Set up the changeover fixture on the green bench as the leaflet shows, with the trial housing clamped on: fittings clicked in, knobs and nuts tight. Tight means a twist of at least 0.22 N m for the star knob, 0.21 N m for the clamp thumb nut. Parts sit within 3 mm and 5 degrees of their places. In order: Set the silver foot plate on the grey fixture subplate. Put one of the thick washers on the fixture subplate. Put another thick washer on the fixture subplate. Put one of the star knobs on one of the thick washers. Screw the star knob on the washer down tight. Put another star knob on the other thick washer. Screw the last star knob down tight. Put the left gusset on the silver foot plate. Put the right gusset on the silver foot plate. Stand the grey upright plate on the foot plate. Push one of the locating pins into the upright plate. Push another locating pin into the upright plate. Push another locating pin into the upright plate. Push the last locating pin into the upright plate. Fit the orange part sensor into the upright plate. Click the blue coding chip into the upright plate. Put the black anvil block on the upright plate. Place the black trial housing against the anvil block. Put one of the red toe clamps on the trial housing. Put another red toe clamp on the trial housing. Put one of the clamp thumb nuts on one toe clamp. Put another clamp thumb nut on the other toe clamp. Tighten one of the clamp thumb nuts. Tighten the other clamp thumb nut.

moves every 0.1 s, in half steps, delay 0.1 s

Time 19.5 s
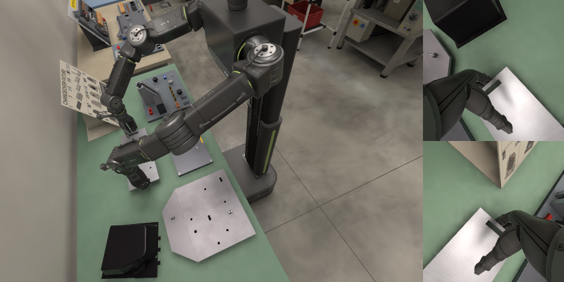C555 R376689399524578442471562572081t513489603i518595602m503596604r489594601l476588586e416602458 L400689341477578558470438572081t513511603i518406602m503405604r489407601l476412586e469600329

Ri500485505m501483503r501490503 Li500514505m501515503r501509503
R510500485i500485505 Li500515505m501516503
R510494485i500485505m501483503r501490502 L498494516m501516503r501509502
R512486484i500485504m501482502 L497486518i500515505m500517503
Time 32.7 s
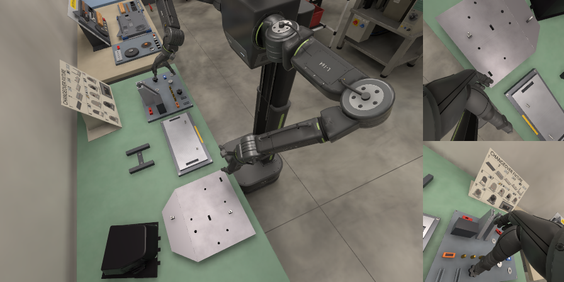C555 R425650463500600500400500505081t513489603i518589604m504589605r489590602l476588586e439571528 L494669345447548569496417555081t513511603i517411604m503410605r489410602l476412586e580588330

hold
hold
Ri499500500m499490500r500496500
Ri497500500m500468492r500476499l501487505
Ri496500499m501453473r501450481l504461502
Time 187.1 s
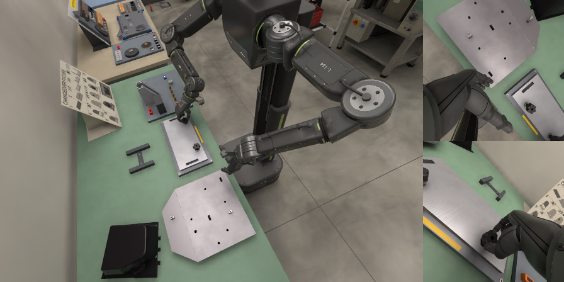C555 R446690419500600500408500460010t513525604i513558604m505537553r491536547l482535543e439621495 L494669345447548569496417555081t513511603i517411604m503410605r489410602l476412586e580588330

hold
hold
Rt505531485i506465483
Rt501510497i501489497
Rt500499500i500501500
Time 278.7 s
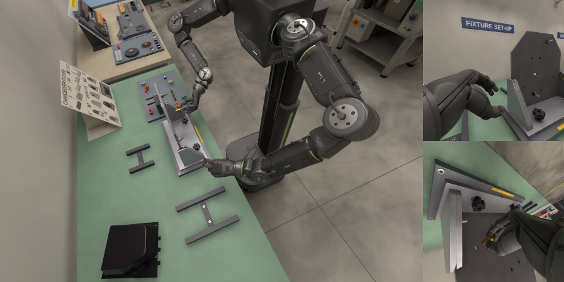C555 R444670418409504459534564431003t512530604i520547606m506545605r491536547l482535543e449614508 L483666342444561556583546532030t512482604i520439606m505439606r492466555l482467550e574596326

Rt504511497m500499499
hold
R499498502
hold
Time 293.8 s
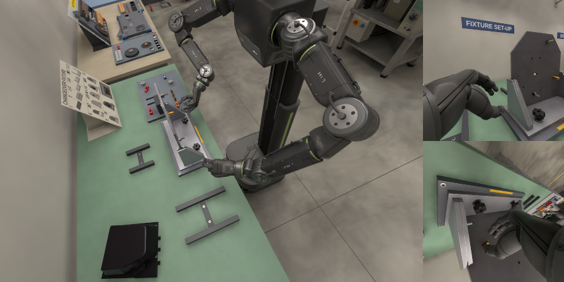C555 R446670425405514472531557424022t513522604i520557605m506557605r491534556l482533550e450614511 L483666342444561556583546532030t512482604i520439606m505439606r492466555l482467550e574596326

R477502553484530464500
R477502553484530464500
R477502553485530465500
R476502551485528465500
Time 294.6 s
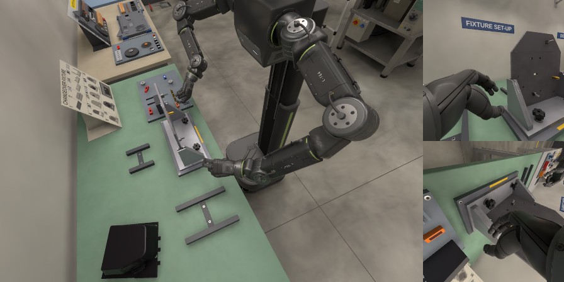C555 R438672442414550497521530407022t513522604i520557605m506557605r491534556l482533550e454611529 L482666342444561556583546532030t512482604i520439606m505439606r492466555l482467550e574596326

R475502553484530464500e516474546
R475502553484528464500
R475502553485528465500
R473502555485528465500
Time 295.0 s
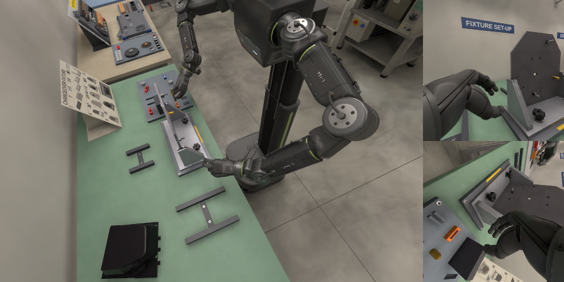C555 R434673451426567505510518402022t513522604i520557605m506557605r491534556l482533550e457607537 L482666342444561556583546532030t512482604i520439606m505439606r492466555l482467550e574596326

R473502555485530465500
R473502555484530464500
R473504555484530464500
R472504554484530464500
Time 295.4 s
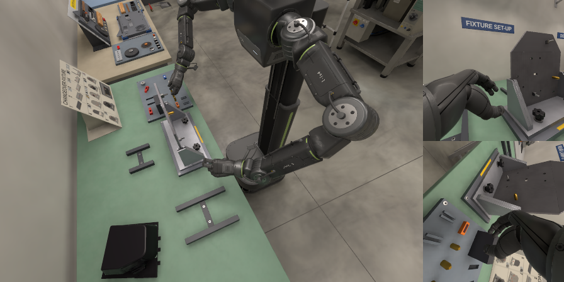C555 R430674460443581509496509400022t513522604i520557605m506557605r491534556l482533550e461603545 L482666342444561556583546532030t512482604i520439606m505439606r492466555l482467550e574596326

R472504554484528464500
R472502554484528464500
R473502555484528464500
R473504555484530464500
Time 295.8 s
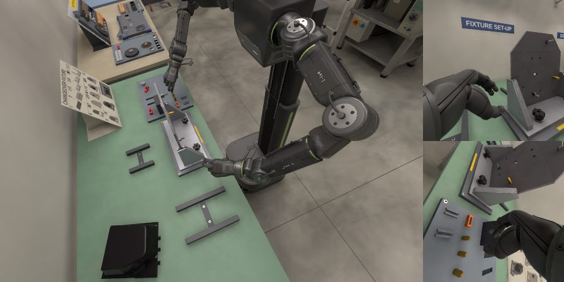C555 R426675468463592509481502402022t513522604i520557605m506557605r491534556l482533550e464599550 L482666342444561556583546531030t512482604i520439606m505439606r492466555l482467550e574596326

R473504555487530464500
R472506556487530464500
R473508555485528465500e503476507
R477524550485526470500e493486495
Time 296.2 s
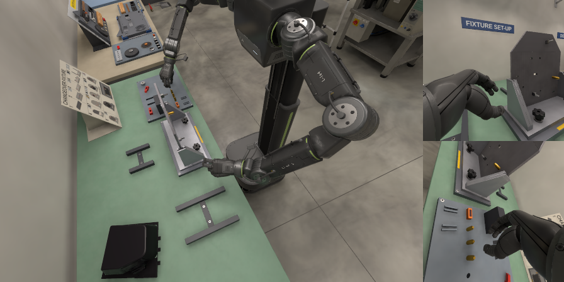C555 R422677477485599506465500406022t513522604i520557605m506557605r491534556l482533550e466595553 L482666342444561556583546531030t512482604i520439606m505439606r492466555l482467550e574596326

R480542542487522474500e490498490
R486556530491516481500
R494556515
R498540506
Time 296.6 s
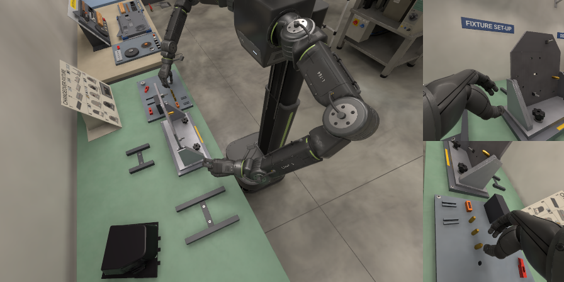C555 R419684484499600500454500411022t513522604i520557605m506557605r491534556l482533550e465594552 L482666342444561556583546531030t512482604i520439606m505439606r492466555l482467550e574596326

hold
hold
hold
hold
hold
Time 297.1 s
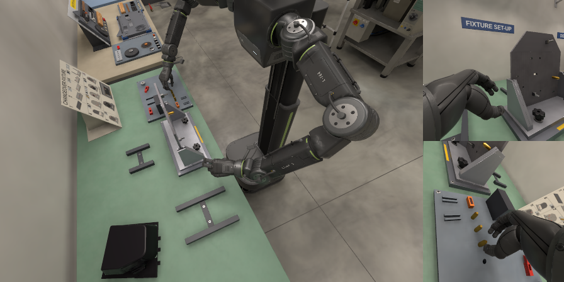C555 R419688484500600500453500412022t513522604i520557605m506557605r491534556l482533550e464597550 L482666342444561556583546531030t512482604i520439606m505439606r492466555l482467550e574596326

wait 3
R501498498
hold
hold
R503500500
hold
hold
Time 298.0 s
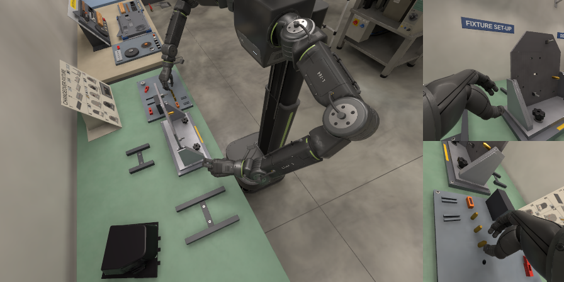C555 R419688484500600500453500412022t513522604i520557605m506557605r491534556l482533550e464597550 L482666342444561556583546531030t512482604i520439606m505439606r492466555l482467550e574596326

hold
R500512503
R501526506t500502500i500497500m500497500
R501536506t500504500i500495500m500495500
R500534503502500501500i500495500
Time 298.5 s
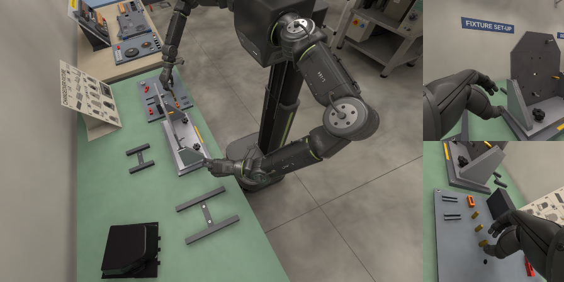C555 R419690484500600500453500412021t513522604i520556605m506556605r491534556l482533550e463598549 L482666342444561556583546531030t512482604i520439606m505439606r492466555l482467550e574596326

R502524501t500504500i500495500m500495500
Rt500503500i500495500m500495500
Rt500503500i500495500m500495500
Rt500504500i500494500m500495500
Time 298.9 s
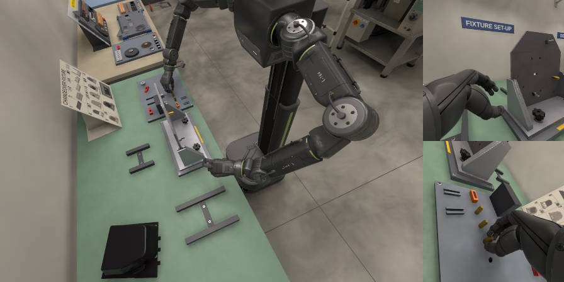C555 R419694484500600500453500412010t513527604i520550606m506550605r491534556l482533550e462600547 L482666342445561556583546531030t512482604i520439606m505439606r492466555l482467550e574596326

Rt499500500i500494500m500495500
Rt500502499i499498499m499499499
Rt501508498i499497498m499497498r500500499l500500499
Rt502515495i498496497m499496497r500500497l501500498
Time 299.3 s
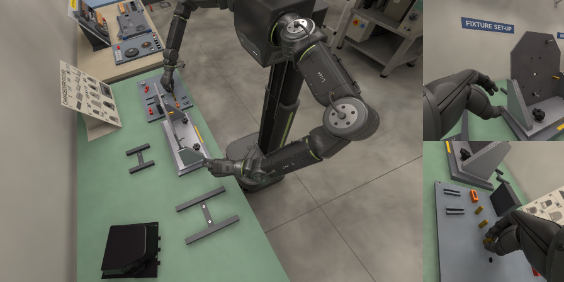C555 R419694484500600500453500412007t513527605i520546606m506546606r491534556l482533550e462600547 L482666342444561556583546532030t512482604i520439606m505439606r492466555l482467550e574596326

R502490501i499494497
R502476501i498492497m500494497l501501498
R502458501r500500498l501500498
R502440501t501511496r500500498
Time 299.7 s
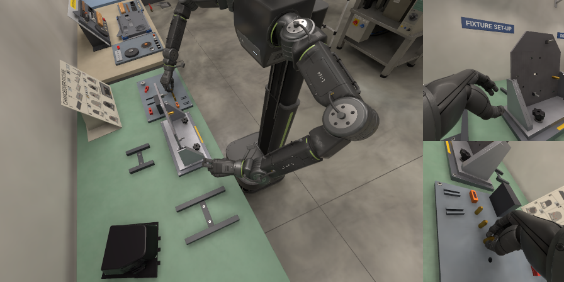C555 R419693484500600500453500412004t513530604i520547605m505546605r491534553l482533548e462599548 L482666342445561556583546531030t512482604i520439606m505439606r492466555l482467550e574596326

R510432493502496504500r500500498l500500498
R521434478504488512500
R532448462508482520500r500500498l500500498
R540464450512476528500
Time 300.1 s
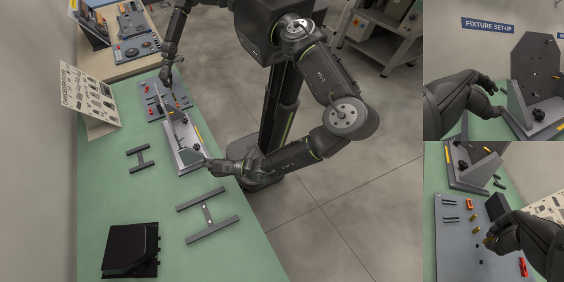C555 R420683483497600501455500410004t513530604i520547605m505546605r492534551l482533546e465595552 L482666342444561556583546531030t512482604i520439606m505439606r492466555l482467550e574596326

R546478442513474534500
R549486442513472536500t500512496r500501498l500501499
R549488442513470536500
R547488440512470538500
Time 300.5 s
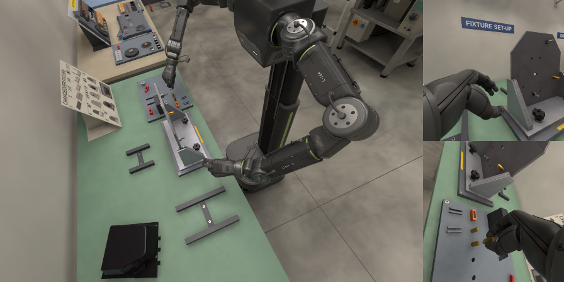C555 R426679475480598507469500405004t513530604i520547605m505546605r492534549l482533544e466597552 L482666342444561556583546531030t512482604i520439606m505439606r492466555l482467550e574596326

R547488440512470538500
R547490440512472538500e479524471
R549490442513472536500
R549490442513472536500t501512496r500501499l500501499
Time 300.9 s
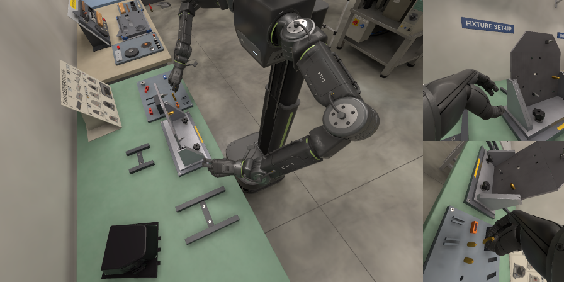C555 R433677465458590509485503401004t512530604i520547605m505546605r492535548l482534544e464601549 L482666342444561556583546531030t512482604i520439606m505439606r492466555l482467550e574596326

R548490443513470536500
R548490443513470536500
R547492445513470536500
R548492443513472536500
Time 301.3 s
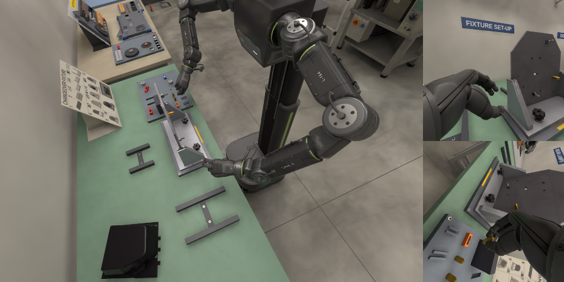C555 R440675455438579507500509400004t512530604i520547605m505546605r492536547l482535543e460606542 L482666342445561556583546532030t512482604i520439606m505439606r492466555l482467550e574596326

R549492444515472535500e474532437
R549492444515472535500e474530430
R547492445513470536500e477528429
R545494444513470536500e481530427
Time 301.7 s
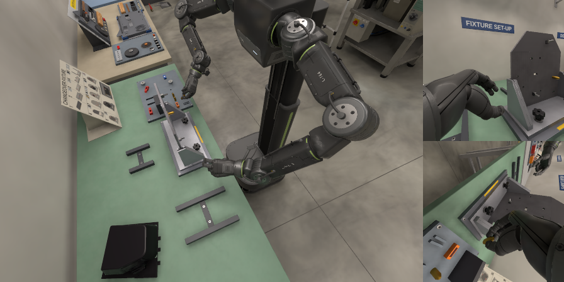C555 R447673445423564502514519403004t512530604i520547605m505546605r492536547l482535543e456611532 L482666342444561556583546532030t512482604i520439606m505439606r492466555l482467550e574596326

R542498441513470536500e482530421
R536504439515472538500
R529510435515472538500
R521516432515472535500
